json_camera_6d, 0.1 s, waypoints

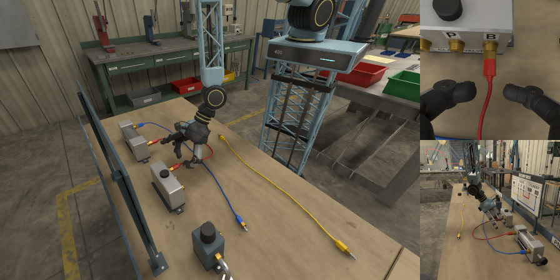R -110 82 757, -44 86 26, -57 -50 65, 33, tips 0 -29 158, 30 123 158, 0 27 160, -30 124 157. Base. Camera 1439, -1 -80 -60
{"arm": {"position": [-0.110, 0.082, 0.757], "rotation": [-0.689, -0.135, -0.712, -0.575, -0.496, 0.651], "gripper": 0.033, "thumb": [0.000, -0.029, 0.158], "index": [0.030, 0.123, 0.158], "middle": [0.000, 0.027, 0.160], "ring": [-0.030, 0.124, 0.157]}, "base": [0.000, 0.000, 0.000]}

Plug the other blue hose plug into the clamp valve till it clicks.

{"arm": {"position": [-0.098, 0.070, 0.745], "rotation": [-0.707, -0.139, -0.693, -0.554, -0.501, 0.665], "gripper": 0.033, "thumb": [0.000, -0.030, 0.158], "index": [0.030, 0.125, 0.157], "middle": [0.000, 0.027, 0.160], "ring": [-0.030, 0.125, 0.157]}, "base": [0.000, 0.000, 0.001]}
